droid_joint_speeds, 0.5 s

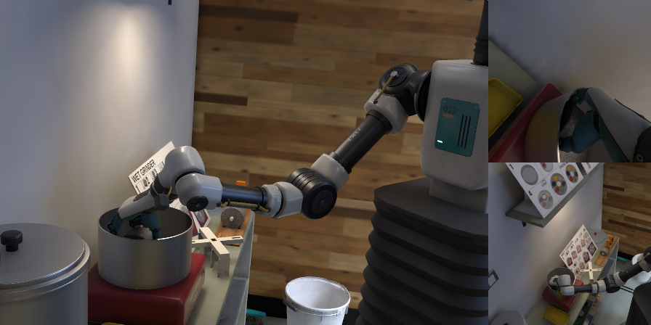R joints 40 9 65 -25 -81 36, 591 -399 186, -14 -14 -98, 71 -71 0, 70, tips 15 5 125, 24 90 126, 6 90 126, -10 43 56, -22 42 51. Torso joints 359. Base. Camera 1082 589 692, -59 -76 -27, -80 59 8

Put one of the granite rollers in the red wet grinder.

[-0.02, -0.01, -0.09, -0.01, 0.10, 0.05, 0.42, 0.000, 0.000, 0.000, 0.000, 0.000, 0.000, 0.000, 0.000, 0.000, 0.000, 0.000, 0.000, 0.000, 0.000, 0.000, 0.000, 0.000, 0.000, 0.000]
